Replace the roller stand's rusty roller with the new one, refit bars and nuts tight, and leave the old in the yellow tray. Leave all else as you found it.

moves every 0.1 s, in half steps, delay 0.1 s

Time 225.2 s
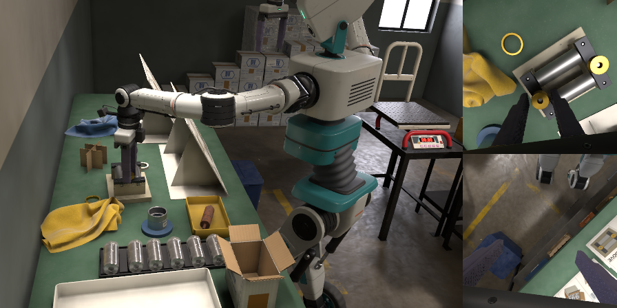C525 R545594706500600500433500426128e618542715 L434671557500600500490500599039e497595518

L500502500500382500500
L500500500498382500500
L500500500498384500500
L500500500500392500461
L502500500500432500500
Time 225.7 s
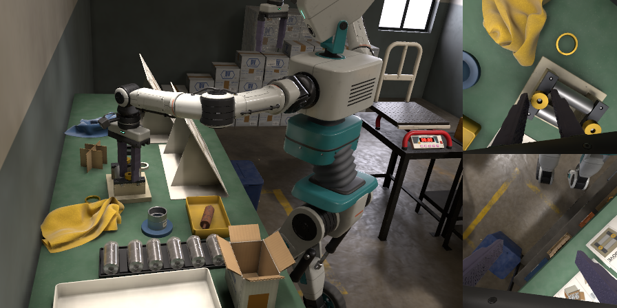C525 R545594706500600500433500426128e618542715 L433671557500600500407500536039e497595518

L502500500500474500500
L500500500
hold
hold
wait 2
L500500500500550500500
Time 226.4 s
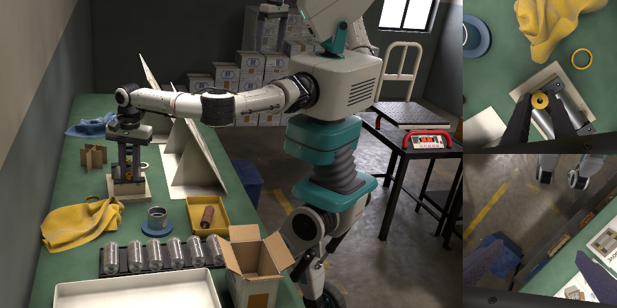C525 R545594706500600500433500426128e618542715 L434671557500600500401500516028e497595518

L500500500500598500500
L500500500500616500500
L500500500500616500500
L500500500500616500500
L500500500500616500500
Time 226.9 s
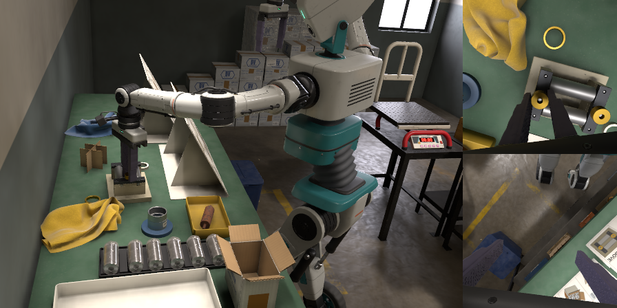C525 R545594706500600500433500426128e618542715 L434671557500600500443500582028e497594518

L500500500500618500500
L500500500500618500500
L500500500500616500500
L500500500500616500500
L500500498500618498500
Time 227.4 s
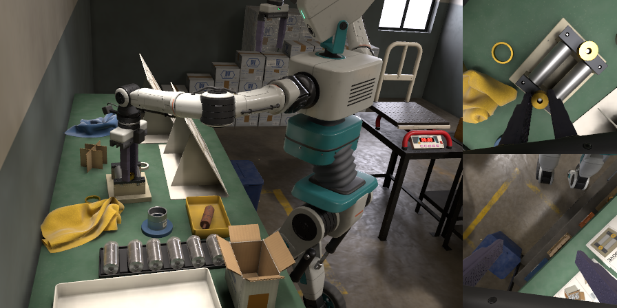C525 R545594706500600500433500426128e618542715 L434671557500600500547500588028e497594518

L500500498500618498500
L500500498500616500500
L500500498500616500500
L500500498500616498500
L500500498500618498500
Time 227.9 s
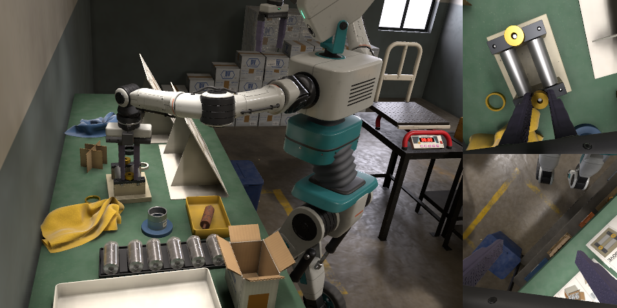C525 R545594706500600500433500426128e618542715 L434671557500600500599500488028e497594518

L500500498500618500500
L500500498500610500500
L500500500500572500500
hold
hold
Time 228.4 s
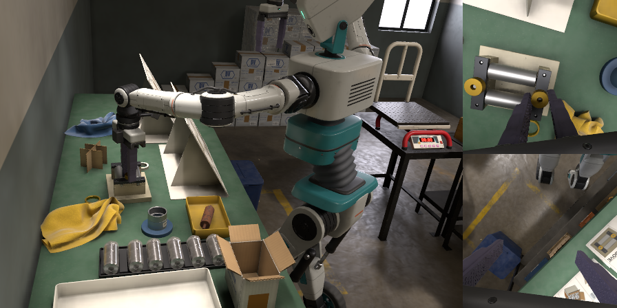C525 R545594706500600500433500426128e618542715 L433671557500600500558500419029e497594518

hold
L502500500500528500500
L502500500500554500500
L500500498500564500500
L498500498500560500500
